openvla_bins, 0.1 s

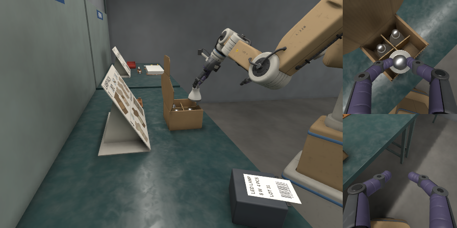R 403 -172 1066, -54 37 76, 72 -26 64, 30, tips 0 -24 146, 0 23 147. L 119 -137 903, -48 67 57, 52 -31 80, 19, tips 0 18 146, 0 -18 146. Base. Camera 422, 2 -92 -39

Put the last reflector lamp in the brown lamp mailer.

128 128 128 128 128 128 59 128 128 128 128 128 128 122 126 141 126 129 125 10 128 128 128 128 128 128 128 128 128
